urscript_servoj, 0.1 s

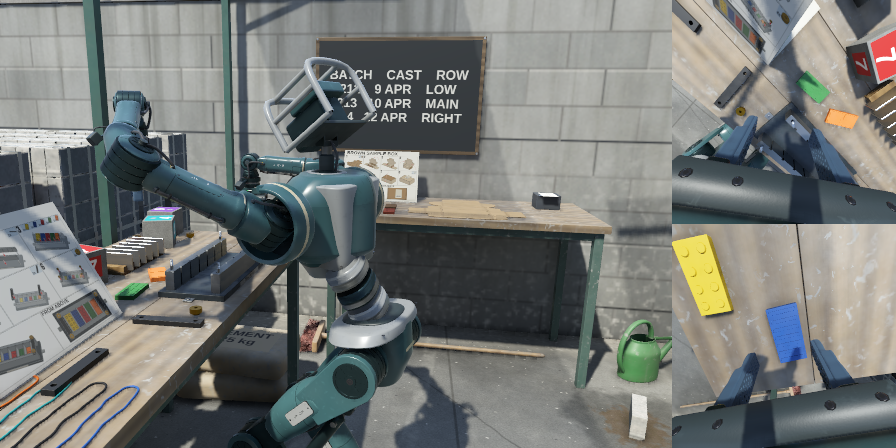R joints 103 53 -100 72 -83 94 -91, 538 -385 88, 0 0 -100, 94 35 0, 64. L joints 136 52 -104 97 -59 109 -81, 401 267 277, 0 0 -100, 79 -62 0, 64. Torso joints 257. Base. Camera -571 1148 475, 44 -88 -21, -89 -45 2
servoj([1.8034, 0.9172, -1.7378, 1.2572, -1.4449, 1.6365, -1.5926]) # right
rq_move(107) # right
servoj([2.3684, 0.9026, -1.8068, 1.6849, -1.0253, 1.9069, -1.4199]) # left
rq_move(107) # left
set_torso([0.257])
set_base([0.000, 0.000, 0.0000])

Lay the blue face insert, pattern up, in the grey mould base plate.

servoj([1.7667, 0.9075, -1.7419, 1.2383, -1.4539, 1.5997, -1.6027]) # right
rq_move(114) # right
servoj([2.3677, 0.9011, -1.8070, 1.6835, -1.0254, 1.9068, -1.4202]) # left
set_base([0.000, 0.000, 0.0003])
